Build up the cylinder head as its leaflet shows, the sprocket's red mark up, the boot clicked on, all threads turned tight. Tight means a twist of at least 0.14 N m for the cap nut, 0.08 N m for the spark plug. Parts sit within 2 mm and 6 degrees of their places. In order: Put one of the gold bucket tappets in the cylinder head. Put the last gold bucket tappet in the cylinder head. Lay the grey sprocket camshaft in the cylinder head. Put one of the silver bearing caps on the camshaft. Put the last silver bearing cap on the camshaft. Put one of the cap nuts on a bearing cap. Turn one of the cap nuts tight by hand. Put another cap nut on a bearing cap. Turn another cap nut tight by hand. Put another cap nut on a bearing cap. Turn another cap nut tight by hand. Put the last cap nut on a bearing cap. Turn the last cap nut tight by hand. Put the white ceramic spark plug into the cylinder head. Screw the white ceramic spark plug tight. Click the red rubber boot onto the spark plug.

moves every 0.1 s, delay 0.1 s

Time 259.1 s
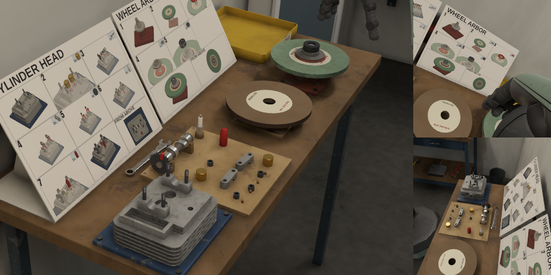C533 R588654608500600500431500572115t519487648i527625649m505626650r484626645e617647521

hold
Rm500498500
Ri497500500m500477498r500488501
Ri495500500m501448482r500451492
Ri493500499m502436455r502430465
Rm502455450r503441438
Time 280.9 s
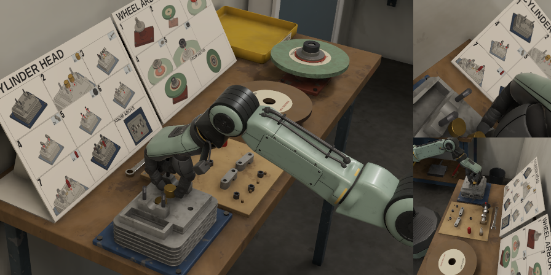C533 R494707521506599516412498547009t521538649i520578650m509554576r486552568e595670465

Rt500496500i499502499
Rt500490500i499507500m500499503r500499503
Rt499486500i499509500m500500507r500499506
Rt499486500i499505500m500500507r500499506
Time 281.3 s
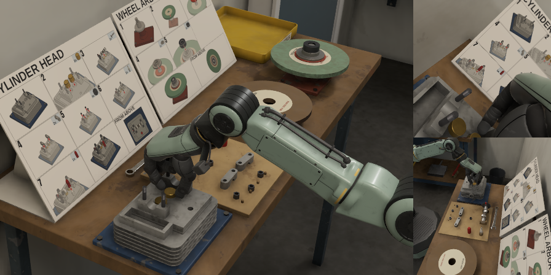C533 R494707521506599516412498547014t521535648i520581650m508554577r487552568e595670465

Rt499490500i500501500m499500507r500499506
Rt500494500m499499506r500498505
R500500500m500500503r500498505
Rt500499501m500500503
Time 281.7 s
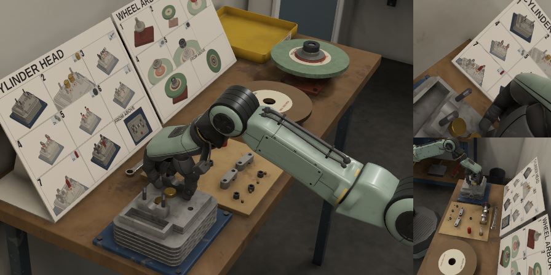C533 R494707521506599516412498547029t519522648i520587650m508553586r487550576e595670464

Rt500501501
Rt500502501m500500502
R500500500t500503500
Rt501504500m500500501
Rt501504500
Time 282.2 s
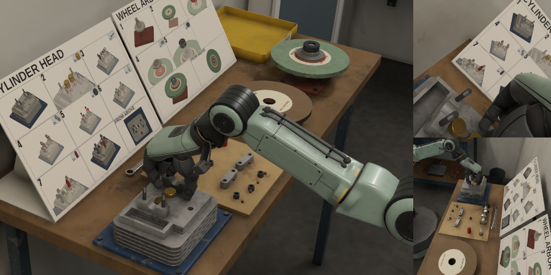C533 R494707520506599516412498547028t519523649i520586650m508553589r487548579e595670465

Rt501504500
Rt500503500
R500499500t500503500
R500493500
R501486500t500501499
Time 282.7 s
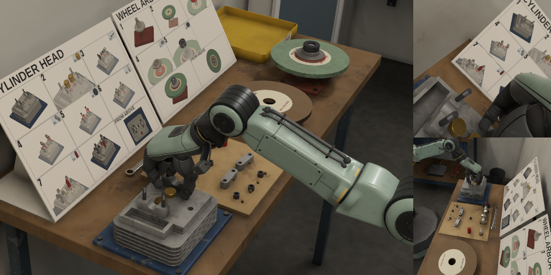C533 R494707520506599516412498547024t520527649i520586650m508552589r487548579e595670464

R500481500t500499499
R500478500t500499500
R500479500
R500483500
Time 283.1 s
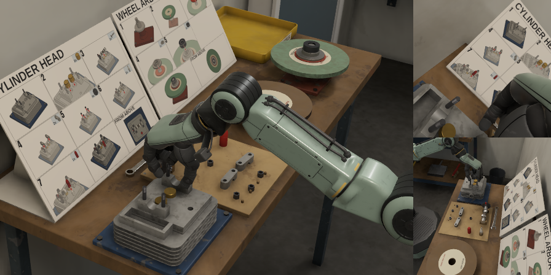C533 R494699520505599516412497547023t520527648i520586650m508552589r487548579e593670465

R500491500
R500497500
hold
hold
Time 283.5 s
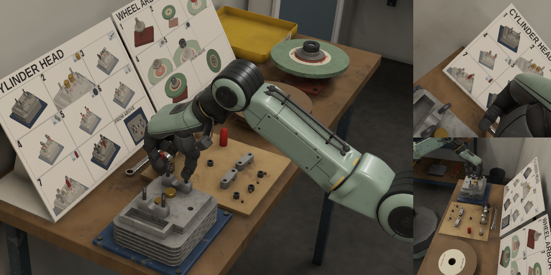C533 R494695520506599516412497547024t520527649i520586650m508552589r487548579e592669466

hold
Rt500495501i500505502m500500505
Rt500484502i502517503m498506527
Rt500472501i505528501m497533551
Rt500468498i509530497m500560551
Rt500476497m503559530
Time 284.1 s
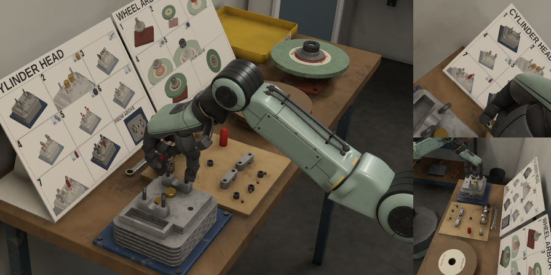C533 R494695520506599516412497547052t519511651i523605653m507559620r487548579e592669466

Rt500487497i506510497m501540508
Ri503504499m501520500
hold
hold
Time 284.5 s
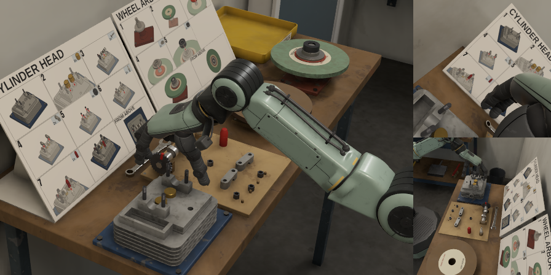C533 R494695520506599516412497547115t520488648i531625649m508622650r487548579e592669466

hold
R500493505t500508501i500493501m500496500
R500488512499500501500t500511501i500490501m500492500
R499494525499499502500t500513501i500488501m500490501
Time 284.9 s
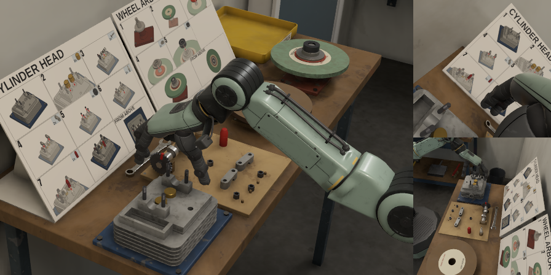C533 R494694521506599516412497547115t520489648i531623649m508625649r487548579e591669466

R499503537500500502500t500511500i500490500m500489500
R500508545500500503500t500511500i500490500m500489500
R500511548500500504500t500511500i500490500m500489500
R500512549500500505500t500511500i500489500m500489500
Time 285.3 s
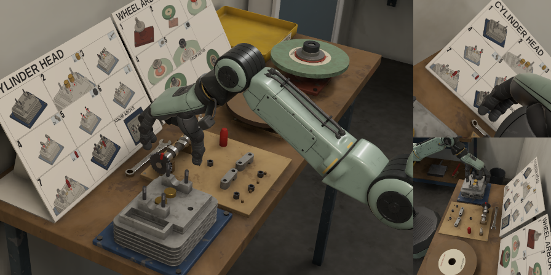C533 R494694539502599515412494546083t520507649i531607650m508609650r487548579e589666475

R500513549500500504500t500511500i500489500m500489500
R500512549500500504500t500510500i500489500m500489500
R500512547500500504500t500509500i500489500m500490500
R500512541501501504500t500507500i500495500m500490500
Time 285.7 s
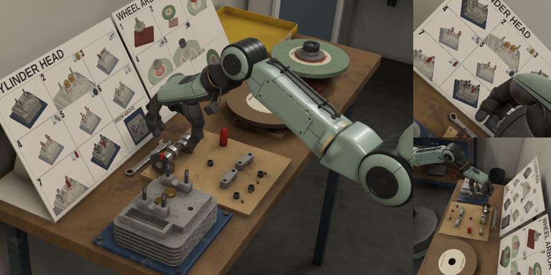C533 R494699558497599514412491546058t520518649i531594650m508597650r487548579e587663483

R500512535501501504500t500502500i500496500m500495500
R500513526501500503500t500502500m500496500
R500515518501500502500i500497500m500499500
R500515509t500506499i500496499m500497499r500500497
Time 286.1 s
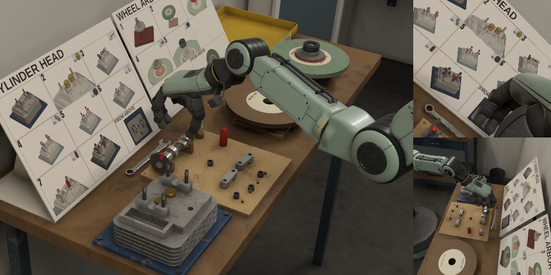C533 R495705573492599514413486547045t520524649i531588650m508588650r487548579e586659492

R499512502t500499500i500499500m500499500r500500501
R500506500t500499500i500501500r500500501
hold
hold
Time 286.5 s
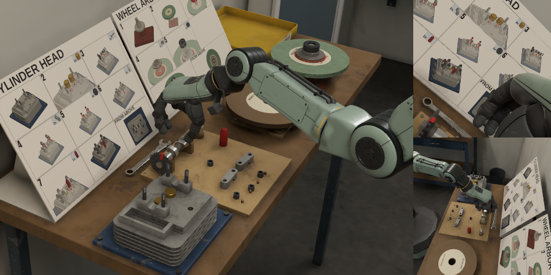C533 R495710576491599515413485547042t520525648i531586650m508586650r487548580e585658493

hold
R499509499500500502500
R499517499
R500520500501500501500
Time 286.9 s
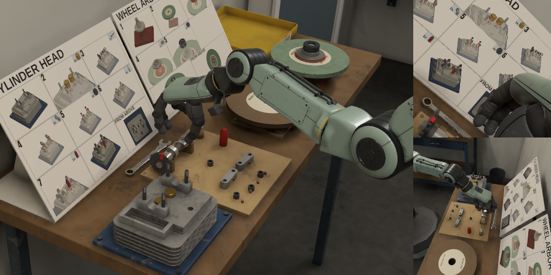C533 R495713575490598515413484547042t519525648i531586650m508586650r487548580e586659493

R499519500501500501500
R500517499
R500511500
R500505500
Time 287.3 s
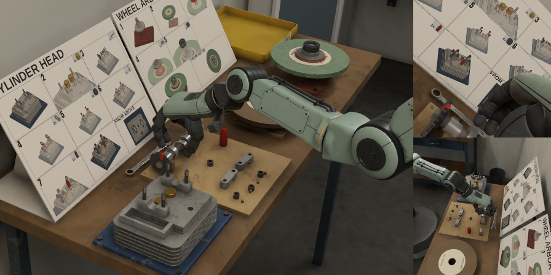C533 R494720576489598515413483547042t519525648i531586650m508586650r487548580e586659493

hold
hold
Rt500501500i500498500m500498500
Rt500505500i500495500m500495500
Rm500495500
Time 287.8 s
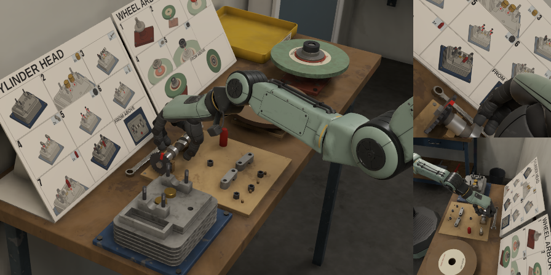C533 R494721576489598516413483547042t519525648i531586650m508586650r487548580e586659493

Rt500504500i500495500m500495500
Rt500504500i500495500m500495500
Ri500495500m500495500
Rt500504500i500495500m500495500
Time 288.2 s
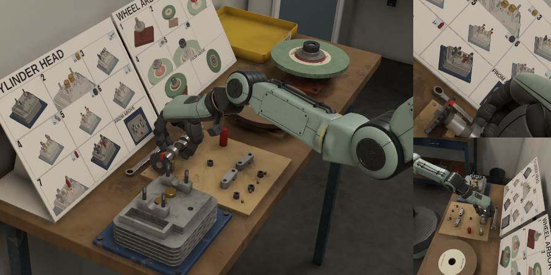C533 R494721576489598516413483547028t520531649i531579650m508578650r487548580e586659493

Rt500504500i500495500m500495500
Rt500504500i500495500m500495500
Rt500504500i500495500m500499500
Rt500504500i499500500m500501500
